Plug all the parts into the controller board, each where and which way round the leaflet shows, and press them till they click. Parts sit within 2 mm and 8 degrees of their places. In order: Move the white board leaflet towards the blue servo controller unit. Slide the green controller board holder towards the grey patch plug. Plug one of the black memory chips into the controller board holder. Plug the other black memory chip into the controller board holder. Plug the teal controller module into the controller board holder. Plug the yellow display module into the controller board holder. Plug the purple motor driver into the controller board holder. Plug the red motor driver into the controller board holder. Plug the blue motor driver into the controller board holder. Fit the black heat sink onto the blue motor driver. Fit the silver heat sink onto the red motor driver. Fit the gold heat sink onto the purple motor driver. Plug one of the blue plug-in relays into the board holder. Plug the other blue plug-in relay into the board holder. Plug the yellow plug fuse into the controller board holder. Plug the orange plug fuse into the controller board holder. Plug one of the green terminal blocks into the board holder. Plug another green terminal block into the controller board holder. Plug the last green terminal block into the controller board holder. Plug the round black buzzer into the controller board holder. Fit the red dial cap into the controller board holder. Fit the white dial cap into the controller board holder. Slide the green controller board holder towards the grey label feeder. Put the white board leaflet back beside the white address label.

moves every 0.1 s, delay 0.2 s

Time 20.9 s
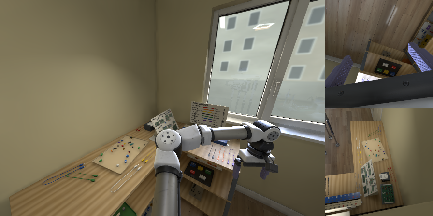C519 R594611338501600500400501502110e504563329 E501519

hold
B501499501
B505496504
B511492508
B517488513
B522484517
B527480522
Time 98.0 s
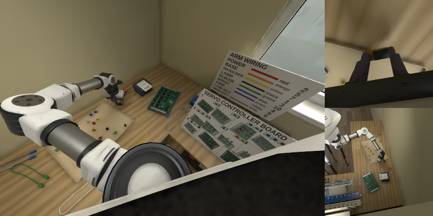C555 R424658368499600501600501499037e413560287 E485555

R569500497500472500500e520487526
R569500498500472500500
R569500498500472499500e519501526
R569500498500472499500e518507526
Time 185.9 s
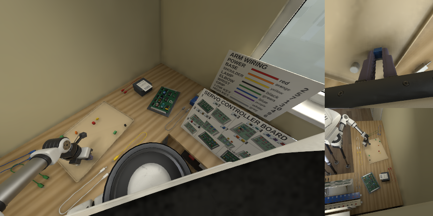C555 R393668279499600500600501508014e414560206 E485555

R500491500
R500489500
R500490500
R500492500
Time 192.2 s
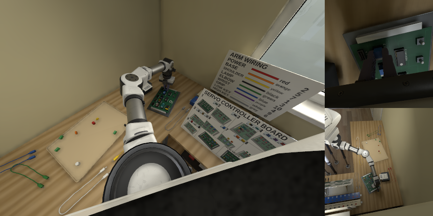C555 R507662410500600500591500458014e465581333 E485555

R500499500500500500507
hold
hold
hold
hold
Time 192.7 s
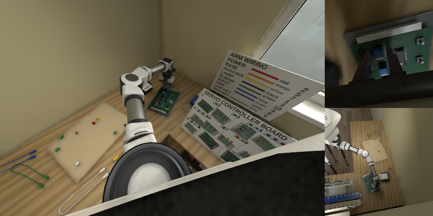C555 R507662410500600500591500458023e465581333 E485555

R500498500
R500493500
R496489497
R491487492500501500500
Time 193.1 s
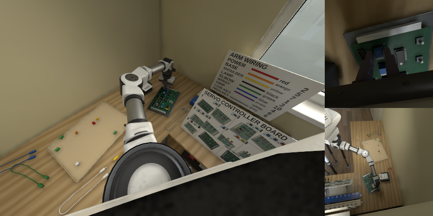C555 R507661410500600500591500458021e465580333 E485555

R481488485500502500503
R472493477500503500500
R460498469500503500500
R451500462499504500500
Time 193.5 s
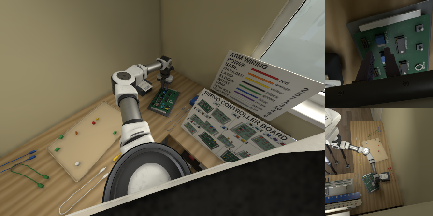C555 R501656406500600501590500456021e459577331 E485555

R445500459499505499503
R443500458499505499496
R442500460500505500500
R441500461500505500500e457496454
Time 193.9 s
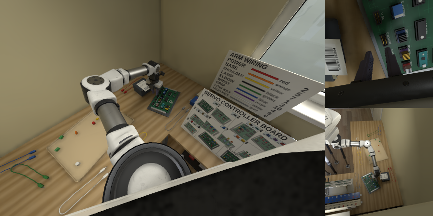C555 R478656389500600501587500450024e433572315 E485555

R440500462499505500500
R439501464499505500500
R438501466499505500500
R438500467499505500500
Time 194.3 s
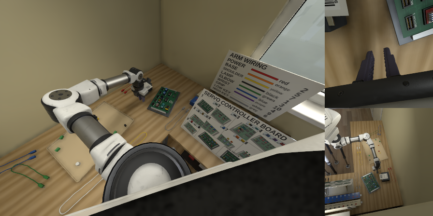C555 R457657376500600501583500445020e420570300 E485555

R437500468500505500500
R437500469500505500500
R435500471500505500500
R435500473499505500500
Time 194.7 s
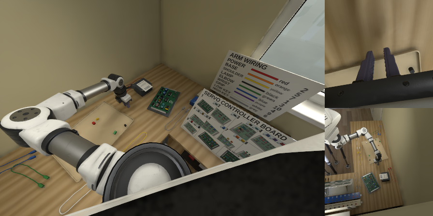C555 R428657361500600501578500438020e408568277 E485555

R434500474499505500500
R435501476500505500500
R439500478500504500500
R448500482500504500500
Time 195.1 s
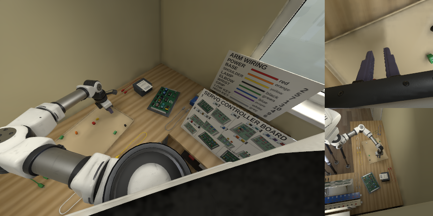C555 R404657351500600500574500433020e405568267 E485555

R460502487500503501500
R472507492500502501500
R484511496
R493514499
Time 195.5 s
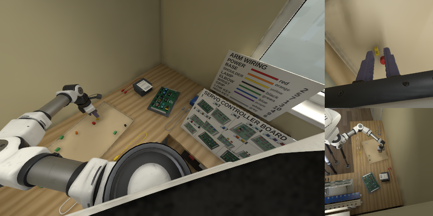C555 R384658344500600501571500429020e404571260 E485555

R499514500
R500512500
R500508500
hold
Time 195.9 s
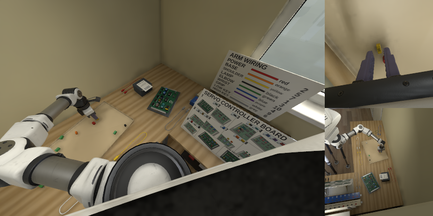C555 R382663344500600500570500429020e404574261 E485555

hold
hold
R501505500
R501510500
R501512500
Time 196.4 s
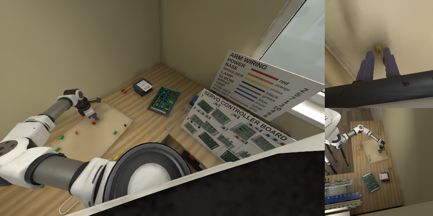C555 R382664344500600500571500429020e404575261 E485555

R500508500
R499504500
hold
hold
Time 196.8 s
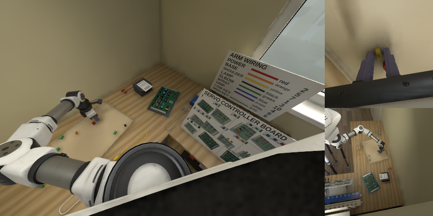C555 R382668344500600500571500429020e404577262 E485555

R500500500500500500480
hold
hold
hold
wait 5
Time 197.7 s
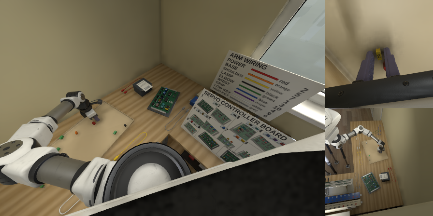C555 R382668344500600500571500429009e404577262 E485555

hold
hold
R500497500
R500494500
R500491500
